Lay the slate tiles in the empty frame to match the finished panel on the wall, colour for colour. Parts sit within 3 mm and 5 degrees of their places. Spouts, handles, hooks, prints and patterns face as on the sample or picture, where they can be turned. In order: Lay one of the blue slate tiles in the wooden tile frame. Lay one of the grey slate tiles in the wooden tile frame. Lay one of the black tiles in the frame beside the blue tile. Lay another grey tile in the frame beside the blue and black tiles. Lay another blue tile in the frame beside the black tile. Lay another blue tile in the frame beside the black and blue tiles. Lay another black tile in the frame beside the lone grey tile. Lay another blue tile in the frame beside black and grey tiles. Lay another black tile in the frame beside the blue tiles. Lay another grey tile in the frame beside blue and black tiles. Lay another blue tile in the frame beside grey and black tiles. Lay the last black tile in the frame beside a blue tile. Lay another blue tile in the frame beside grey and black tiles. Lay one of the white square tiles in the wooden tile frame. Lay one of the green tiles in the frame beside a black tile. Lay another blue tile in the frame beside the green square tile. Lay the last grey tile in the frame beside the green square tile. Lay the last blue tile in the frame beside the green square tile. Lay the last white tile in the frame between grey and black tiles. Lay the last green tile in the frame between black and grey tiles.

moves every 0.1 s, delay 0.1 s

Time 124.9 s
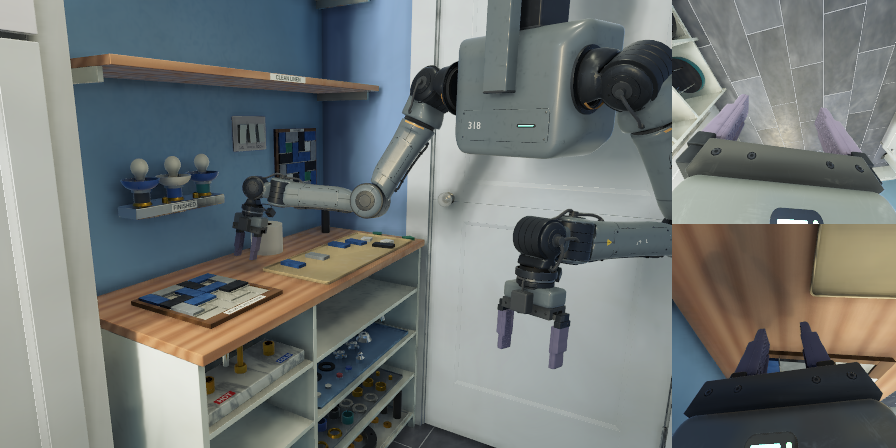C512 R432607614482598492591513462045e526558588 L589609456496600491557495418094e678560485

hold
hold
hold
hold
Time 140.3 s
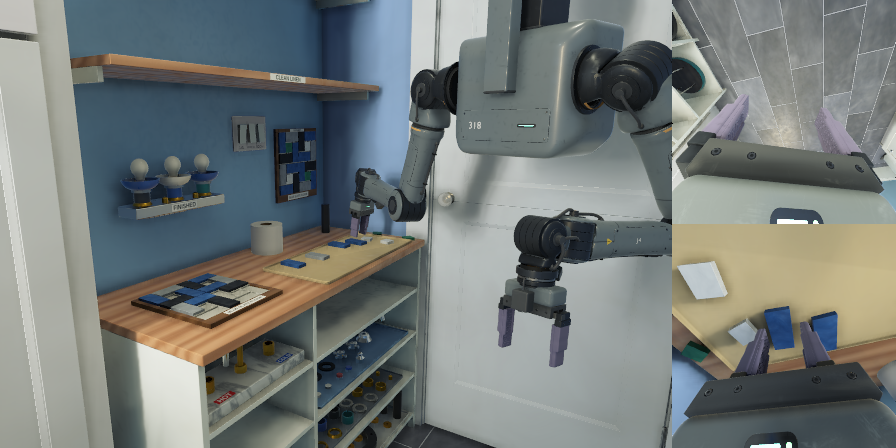C512 R523610698489599509437500423045e554565606 L589609455496600491557495418094e678560485

R500504500
hold
hold
hold
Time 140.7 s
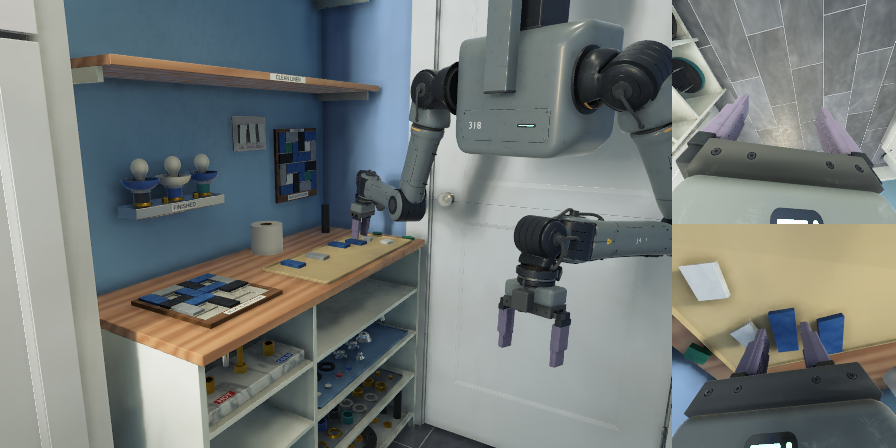C512 R524611698489599510437500423045e554565606 L589609455496600491557495418094e678560485

R500505500500502500500
R500510500500503501500
R500511499
R499509500
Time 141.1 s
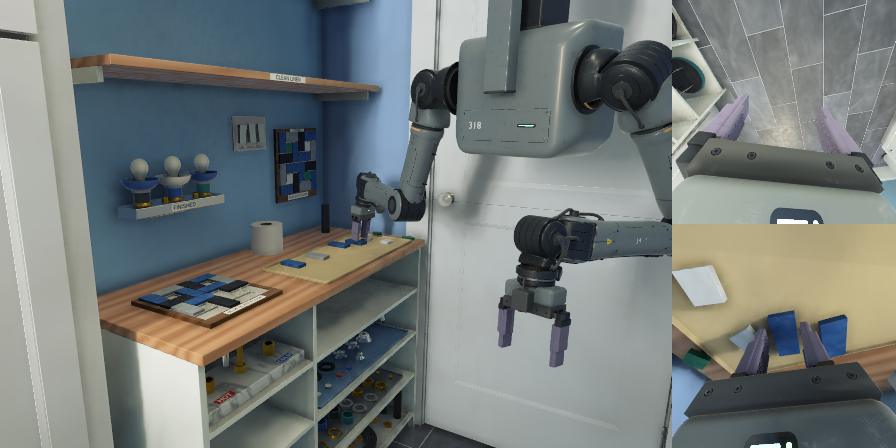C512 R524614698488599510435500424045e553565605 L589608455496600491557495418094e678560485

R500505500
hold
R500500500
R500500500500500500460
R500500500500500500460
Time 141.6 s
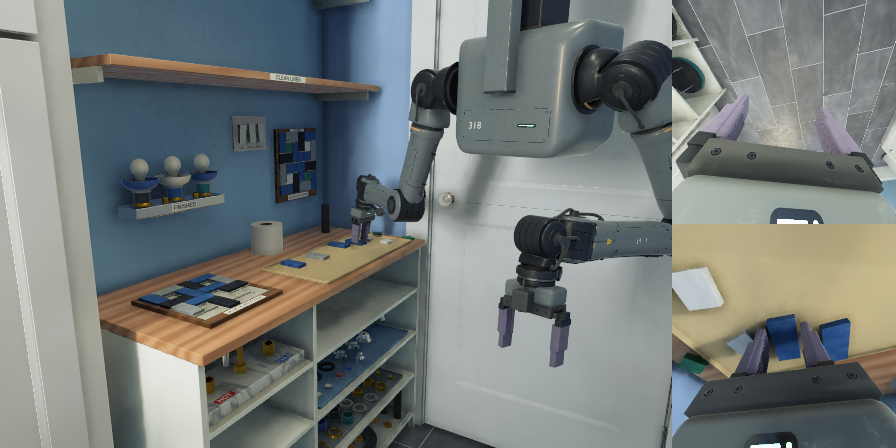C512 R524616698488599510435500424045e553565605 L589608455496600491557495418094e678560485

R500500500500500500460
hold
R500500500500500500490
R500500500500500500490
R500500500500500500490
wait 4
R500492500
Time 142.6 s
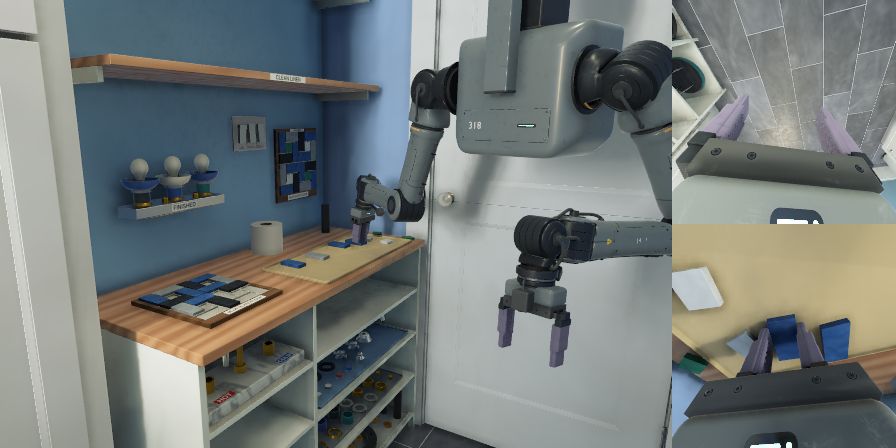C512 R524616698488599510435500424036e553565605 L589609455496600491557495418094e678560485

R499485499
R496484494500497500500
R492487486500493500500
R486490475500490500500
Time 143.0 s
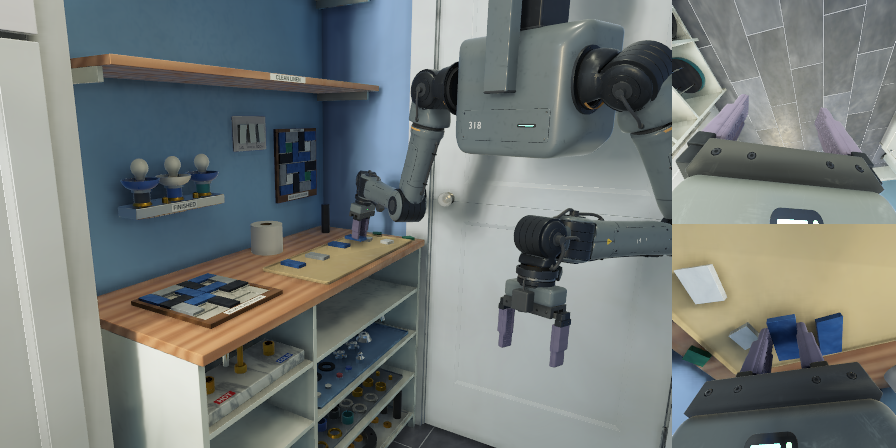C512 R522610696488599510437500422036e554566604 L589609456496600491557495418094e678560485

R481492466500488500500
R477495459499487500500
R474497455499487500500
R473499454500487500500
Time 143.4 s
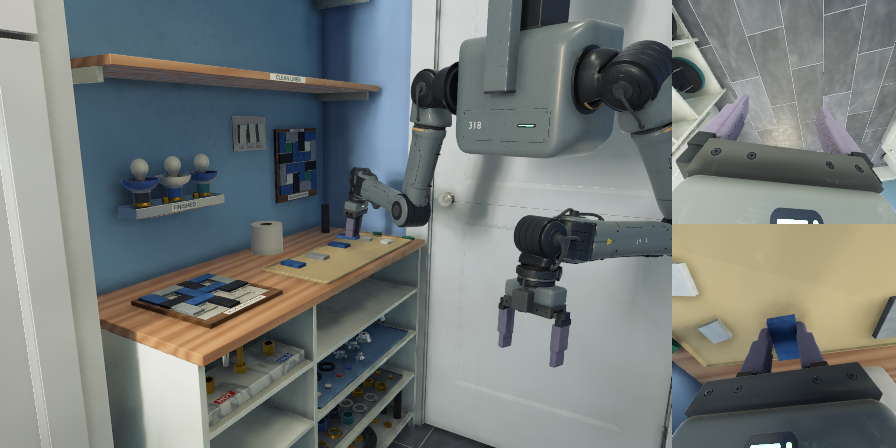C512 R514607680487599507452500412036e557568593 L589609455496600491557495418094e678560485

R473500453500487500500
R474500453499487500500
R474500453499487500500
R473500454500487501500
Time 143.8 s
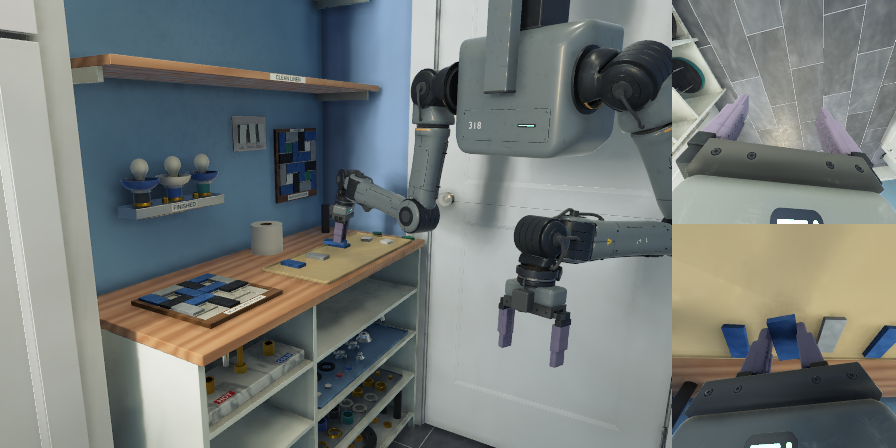C512 R502607660486599504471500404036e561569583 L589608455496599491557495418094e678560485

R473500454500487501500
R474500453500487500500
R474500453500486500500
R474500454499487500500
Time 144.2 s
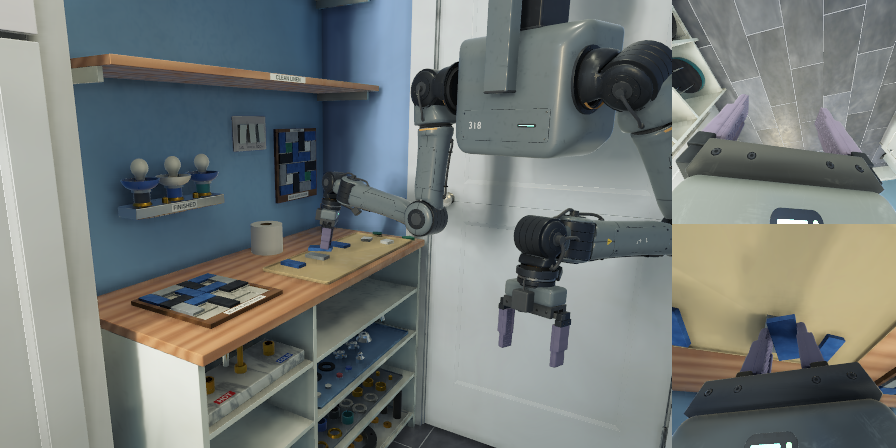C512 R490607639485599502491501400036e565569578 L589608455496600491557495418094e678560485

R473499454499487500500
R473499453500487500500
R474500453500487501500
R474500454499487501500
